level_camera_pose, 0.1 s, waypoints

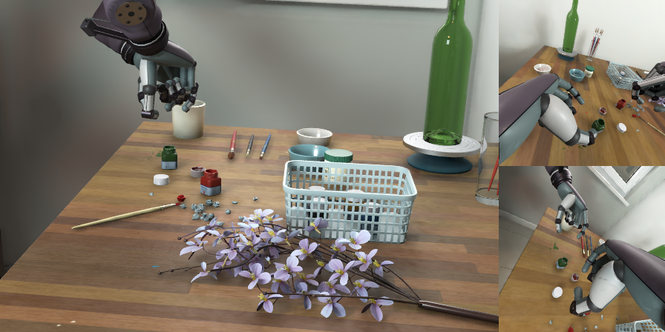R -138 352 1390, 3 100 6, 42 -7 90, 17, tips 15 18 122, 15 66 122, 7 35 80, -9 32 70, -22 32 62. L -145 371 1553, 10 63 -77, -99 0 -13, 35, tips 15 -6 139, 15 -78 141, 6 -35 80, -9 -32 70, -22 -32 63. Camera 473, 1 30 95, 100 -4 0
R465588597503600506542493590017t500500500i500500500m500500500r500500500l500500500 L464593638510563423401500487035t500500500i500500500m500500500r500500500l500500500

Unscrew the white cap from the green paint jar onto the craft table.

done
